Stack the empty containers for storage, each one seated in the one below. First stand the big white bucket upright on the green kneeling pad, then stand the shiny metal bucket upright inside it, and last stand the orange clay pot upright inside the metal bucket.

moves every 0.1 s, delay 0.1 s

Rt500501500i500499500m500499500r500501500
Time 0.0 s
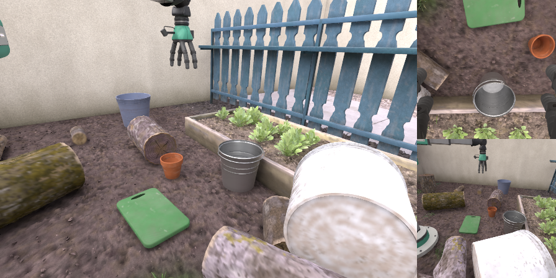C523 R472520508500600500446500584126t518426647i518574647m482574647r482426647e461459486

R500500508500498500500t500509500i500491500m500491500r500509500
R500500520500494500500t500512500i500488500m500488500r500512500
R500500534500490501500t500511500i500489500m500489500r500511500
R500500545500486501500t500508499i500490499m500490499r500510499
R499500551501484501500t500506500i500489500m500489500r500511500
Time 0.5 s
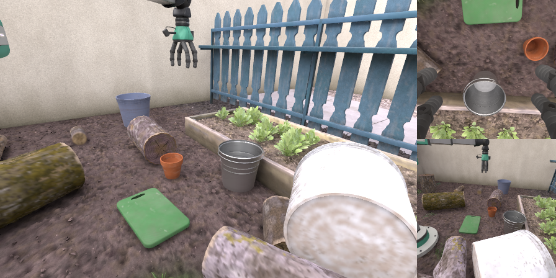C523 R471520522499600500434500575104t518440647i518559647m482559647r482440647e462459499

R498500552501484501500t500505500i500489500m500489500r500511500
R497500552501484501500t500506500i500488500m500488500r500512500
R496500552501485501500t500507500i500489500m500489500r500511500
R494500551501485501500t500508500i500489500m500489500r500511500
R494500551501484501500t500508500i500488500m500488500r500512500
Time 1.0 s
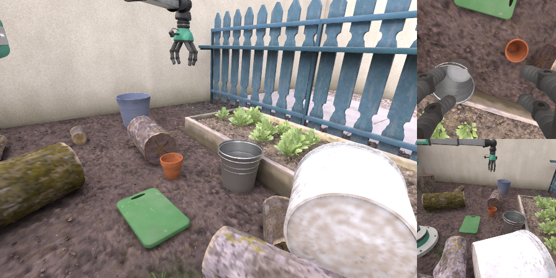C523 R468520551497600500414497552077t518450647i518543647m482543647r482457647e461459527

R493500551501484502500t500509500i500488500m500488500r500512500
R491500551501485502500t500509500i500495500m500495500r500505500
R490500551501485501500t500509500i500496500m500496500r500504500
R490500550501485501500t500504500
R489500547501486501500t500507499i500485497m500485497r500515497
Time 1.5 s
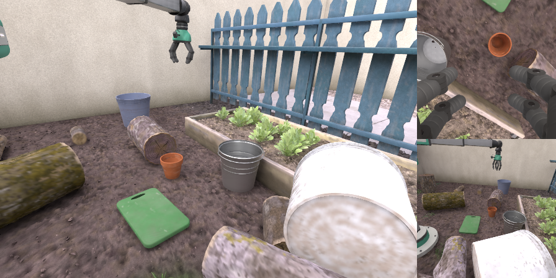C523 R462520579494600500403494524054t518463647i518533647m482533647r482467647e458459555

R490500541501488501500t500504500i500499500m500499500r500501500
R492500533501490500500t500505500
R494500524501493500500i500506501m500506501r500494501
R496500513501496501500
hold
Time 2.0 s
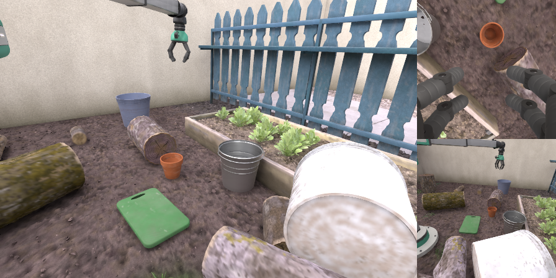C523 R457520596493600500401493507046t518468647i518531647m482531647r482469647e455459571

R500500500
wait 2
R500501500
R500503500
R500507500e499507500
R500510500e500510500
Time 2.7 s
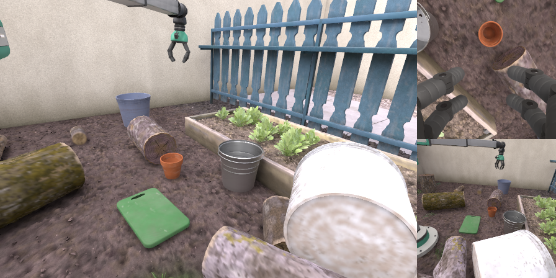C523 R457521596493600501401493507047t518469647i518531647m482531647r482469647e455460571

R500513500e500513500
R500516500e500516500
R501520500e500519500
R501523500e499521500
R500525500e499522500
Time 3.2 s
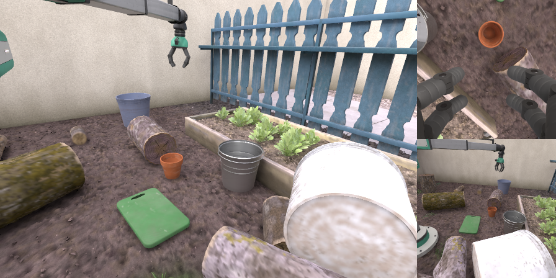C523 R458530596493600501401493507047t518469647i518531647m482531647r482469647e455470571

R500527500e498522500
R500528500e499521500
R500528500500500500500e499521500
R500528500e499521500
R500528500e499521500
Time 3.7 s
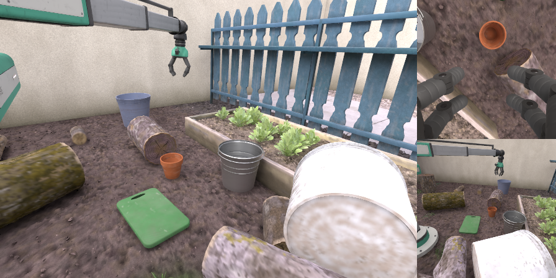C523 R458542596493600501400493507047t518469647i518531647m482531647r482469647e455482571

R500529500e500521500
R500528500e500521500
R500528500e500521500
R500528500e500521500
R500528500e500521500
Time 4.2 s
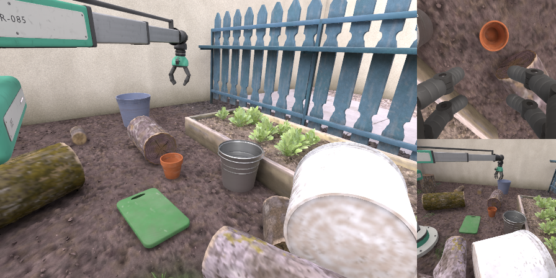C523 R458555596493600501400493507047t518469647i518531647m482531647r482469647e455495571

R500529500e500521500
R500529500e500521500
R500528500e500521500
R500528500e500521500
R500528500e500521500
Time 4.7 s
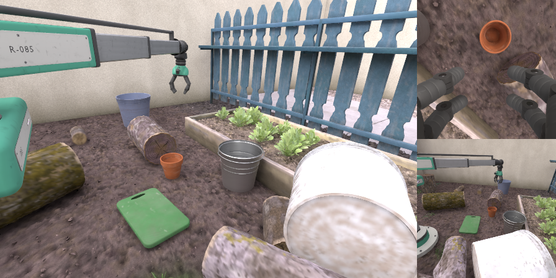C523 R458567596493600501400493507047t518469647i518531647m482531647r482469647e455507571

R500529500e500521500
R500527500e500521500
R500528500e500521500
R500528500e500521500
R500528500e500521500
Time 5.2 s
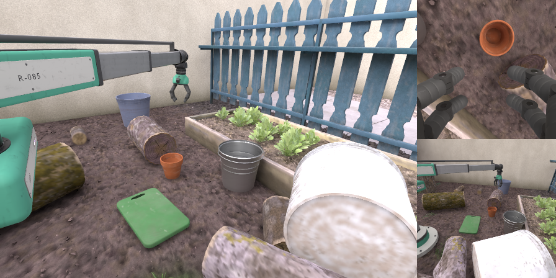C523 R458580595493600501400493507047t518469647i518531647m482531647r482469647e455520571

R500527500e500521500
R500528500e500521500
R500528500e500521500
R500528500e500521500
R500529500e500521500
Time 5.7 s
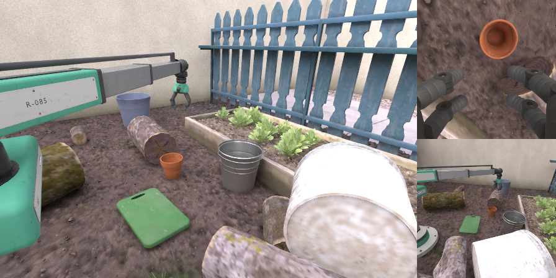C523 R458592595493600501400493507047t518469647i518531647m482531647r482469647e455532571

R500528500e500521500
R500528500e500521501
R500528500e500521501
R500528500e500521501
R500528500e500521501
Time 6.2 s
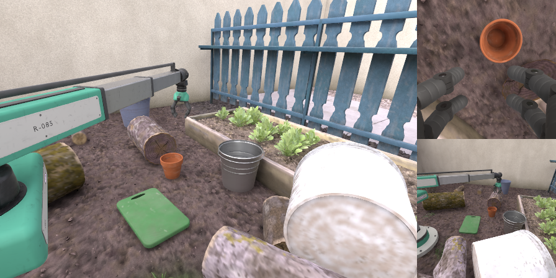C523 R457605595493600501400493507047t518469647i518531647m482531647r482469647e455545571

R500527500e500521501
R500526500e500521500
R500522500e501521500
R500518500e501518500
R500512500e500512501
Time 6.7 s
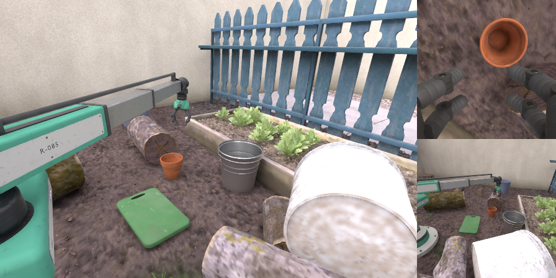C523 R457617595493600501401493507047t518469647i518531647m482531647r482469647e455557571

R500507500e500507501
R500504500e500504500
hold
hold
hold
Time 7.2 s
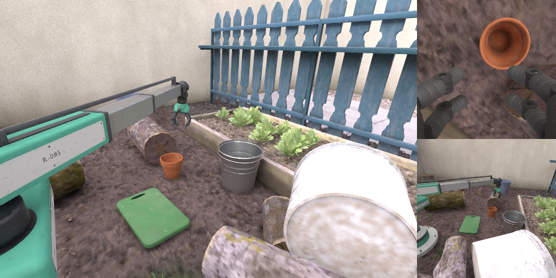C523 R457620595493600501401493507047t518469647i518531647m482531647r482469647e455559571

R500502500
R500507500e500507500
R500513500e500512500
R500518500e500518500
R500522500e500520500
R500526500e500522501
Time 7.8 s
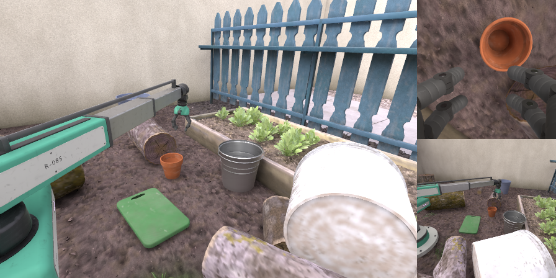C523 R457626595493600501401493507047t518469647i518531647m482531647r482469647e455566571

R500529500e499522501
R500528500e500521501
R500529500e500521501
R500528500e500521501
R500527500e500521501
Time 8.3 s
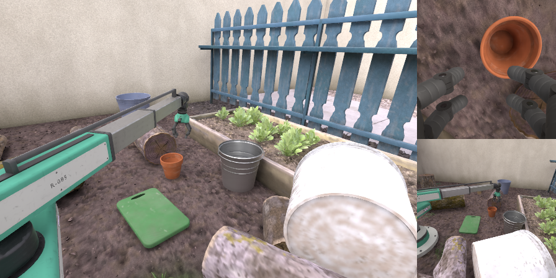C523 R457639595493600501400493507047t518469647i518531647m482531647r482469647e455579571

R500529500e500521501
R500528500e500521501
R500527500e500521501
R500528500e500521501
R500528500e500521501
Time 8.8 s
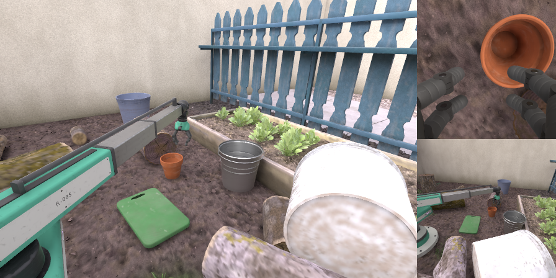C523 R457652595493600501400493507047t518469647i518531647m482531647r482469647e455591571

R500528500e500521501
R500528500e500521501
R500528500e500521501
R500526501e500521501
R500522501e501521501
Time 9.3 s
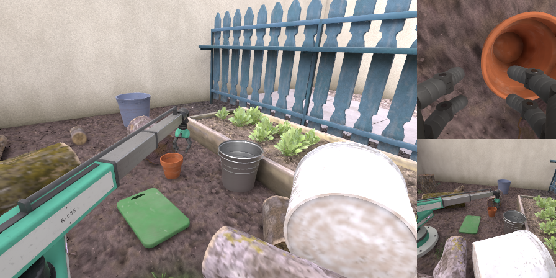C523 R457664595493600501400493507047t518469647i518531647m482531647r482469647e455604571

R500515500e501515500
R501506499e501506500
hold
hold
hold
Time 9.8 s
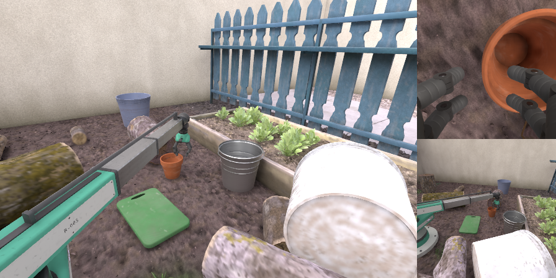C523 R458669595493600501401493507047t518469647i518531647m482531647r482469647e455608571

hold
R500504500e500504500
R500511500e500511500
R500519500e499518501
R500523500e499521501
R500522500e500521501
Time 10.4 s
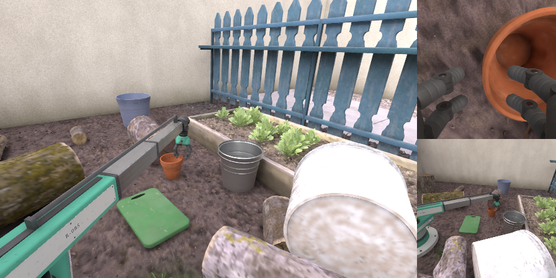C523 R458676595493600501401493507047t518469647i518531647m482531647r482469647e455615571

R500515500e500516500
R500507500e500507501
hold
hold
Rt500504500i500496500m500496500r500504500
Rt500505500i500495500m500495500r500505500
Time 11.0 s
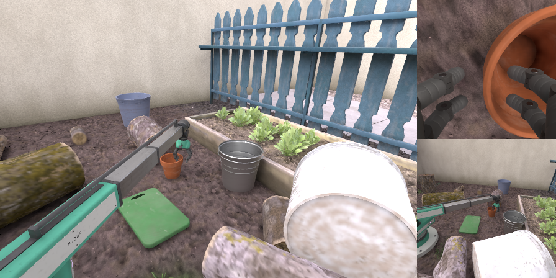C523 R458681595493600501401493507046t518469647i518531647m482531647r482469647e455619571

Rt500505500i500495500m500495500r500505500
Rt500505500i500495500m500495500r500505500
Rt500505500i500495500m500495500r500505500
Rt500505500i500495500m500495500r500505500
Rt500505500i500495500m500495500r500505500
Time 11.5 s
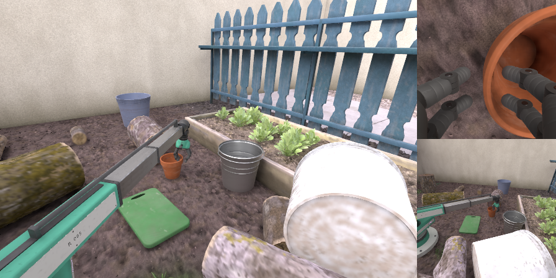C523 R458680595493600501401493507031t518477647i518523647m482523647r482477647e455619571

Rt500505500i500495500m500495500r500505500
Rt500505500i500495500m500495500r500505500
Rt500505500i500495500m500495500r500505500
Rt500505500i500495500m500495500r500505500
Rt500505500i500495500m500495500r500505500
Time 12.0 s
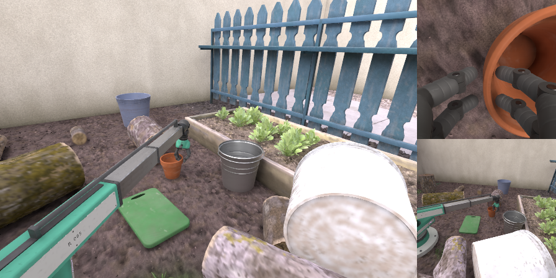C523 R458680595493600501401493507016t518485646i518516647m482517647r482484647e455619571

Rt500505500i500495500m500500499r500505500
Rt500505500i500495500m500500499r500505500
Rt500505500i500495500r500505500
Rt500505500i500500499r500505500
Rt500499500i500500499r500505500
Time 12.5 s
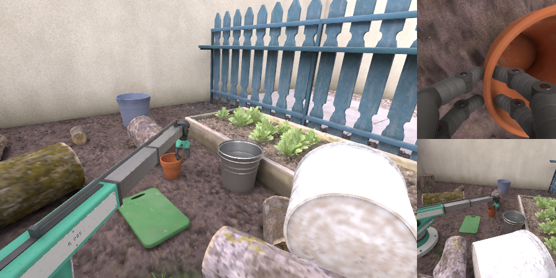C523 R457680595493600501401493507005t518491647i518512648m482517647r482491647e455619571

R500500500t500505498i500490496m500493498r500507497
Rt500515492i500474488m500477490r500520489
Rt500525486i500463478m500465481r500531479
Rt500527483i500461474m500463478r500534475
Ri500462475m500465479
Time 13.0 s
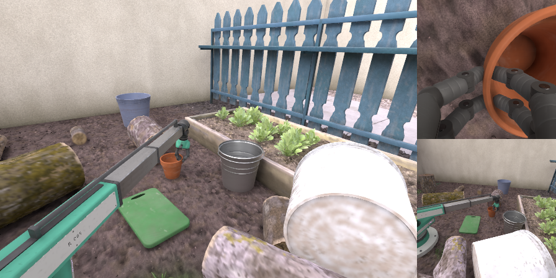C523 R458681595493600500401493507002t519493646i518510646m482514646r482495645e455619571

hold
Rr500533476
hold
R499499501
R498494501e499495500
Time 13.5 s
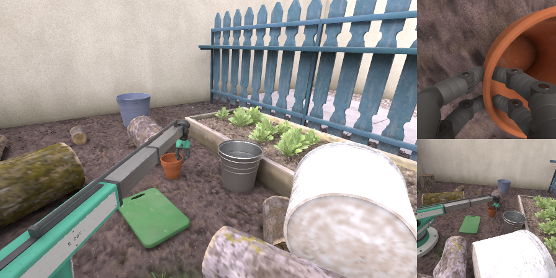C523 R458680596493600500400493507001t519493646i518510646m482513646r482495645e455619571

R498487500e499487500
R500478500e500482499
R502473500e502478500
R501471500m500464477r500532477e502478500
R500469500t500523485i500459472m500462475e503478499
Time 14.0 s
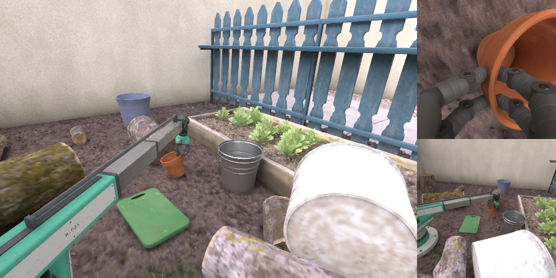C523 R457671596494600500400494507001t519496645i518513648m482517648r482496644e455609571

R500472500e502478500
R500480500t500520488i500457470m500459473r500530480e502485500
Re503495500
Rm500459472
hold
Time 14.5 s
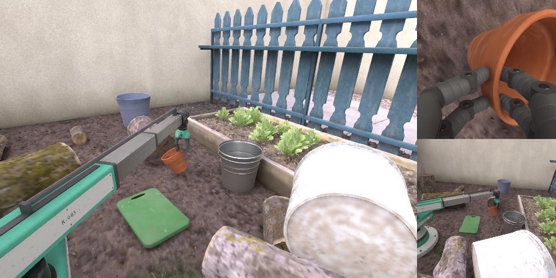C523 R458664596495600500400495507001t519497644i518514649m482517648r482496644e454602571

hold
R501498498500500503500
R507498489
R514498478500501504500t499519489i500456469r500530481
R522498467500502505500
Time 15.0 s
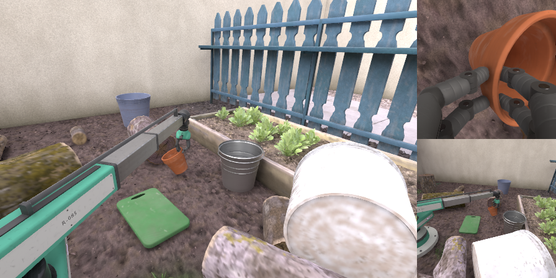C523 R461664591493600500401493508001t519497644i518514649m482517648r482496644e458602567

R527498459499502505500
R528498454499501505500
R526498453500501505500
R526497453500502505500i500456468m500459471r500529482
R525497453500502505500
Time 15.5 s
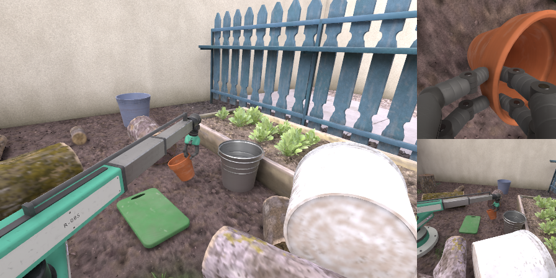C523 R476663567487599500402487511001t519496644i518514649m482517648r482496644e475602544

R524497453500502505500
R524497453500502505500
R525497453500502506500
R526497453500502506500
R527497454500502506500
